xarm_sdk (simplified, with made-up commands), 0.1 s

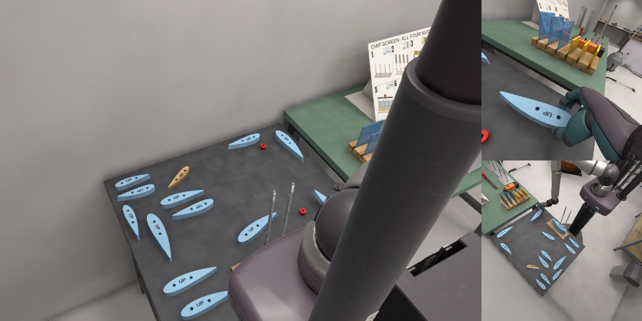R 324 -362 44, 34 6 -94, 16 -99 0, 32, tips 15 24 124, 24 71 125, 6 71 124, -10 40 61, -21 40 55. Base. Camera -154 333 1041, 61 -37 -71, -48 -88 4
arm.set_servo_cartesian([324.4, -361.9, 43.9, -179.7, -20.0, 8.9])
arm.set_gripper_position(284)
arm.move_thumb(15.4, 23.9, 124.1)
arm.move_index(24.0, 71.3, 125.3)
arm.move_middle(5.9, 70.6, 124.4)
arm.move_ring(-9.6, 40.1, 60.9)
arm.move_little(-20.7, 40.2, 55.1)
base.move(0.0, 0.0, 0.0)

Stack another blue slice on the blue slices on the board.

arm.set_servo_cartesian([320.9, -336.9, 97.4, -179.6, -19.9, 6.6])
arm.set_gripper_position(152)
arm.move_thumb(17.3, 45.7, 118.1)
arm.move_index(22.7, 58.6, 122.5)
arm.move_middle(5.4, 60.0, 121.0)
arm.move_ring(-9.7, 40.0, 59.1)
arm.move_little(-20.8, 39.8, 53.8)
base.move(-0.1, -0.1, 0.0)
